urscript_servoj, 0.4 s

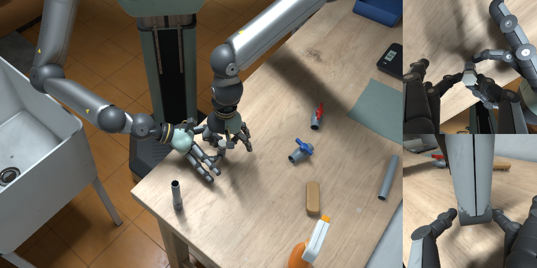R joints 37 26 -55 96 -43 -2 128, 507 130 55, 12 91 -39, 99 -11 4, 45, tips 0 -32 145, 23 102 129, 0 31 146, -23 102 130. L joints 110 27 -122 106 -64 11 -105, 508 143 78, 0 0 -100, -3 -100 0, 20, tips 0 19 144, 23 -78 145, 0 -19 146, -23 -79 145. Torso joints 778. Camera 1068 32 940, -57 5 -82, 9 100 0
servoj([0.6373, 0.4490, -0.9633, 1.6785, -0.7435, -0.0330, 2.2283]) # right
rq_move(163) # right
set_thumb([0.000, -0.032, 0.145]) # right
set_index([0.023, 0.102, 0.129]) # right
set_middle([0.000, 0.031, 0.146]) # right
set_ring([-0.023, 0.102, 0.130]) # right
servoj([1.9171, 0.4740, -2.1297, 1.8495, -1.1106, 0.1904, -1.8341]) # left
rq_move(215) # left
set_thumb([0.000, 0.019, 0.144]) # left
set_index([0.023, -0.078, 0.145]) # left
set_middle([0.000, -0.019, 0.146]) # left
set_ring([-0.023, -0.079, 0.145]) # left
set_torso([0.778])

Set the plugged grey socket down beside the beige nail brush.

servoj([0.6222, 0.5508, -0.9069, 1.7799, -0.7848, -0.0012, 2.2770]) # right
set_thumb([0.000, -0.033, 0.145]) # right
set_middle([0.000, 0.030, 0.146]) # right
servoj([1.9451, 0.4921, -2.1225, 1.8566, -1.1263, 0.2078, -1.8453]) # left
rq_move(245) # left
set_thumb([0.000, 0.007, 0.140]) # left
set_index([0.023, -0.077, 0.145]) # left
set_middle([0.000, 0.001, 0.138]) # left
set_ring([-0.023, -0.078, 0.145]) # left
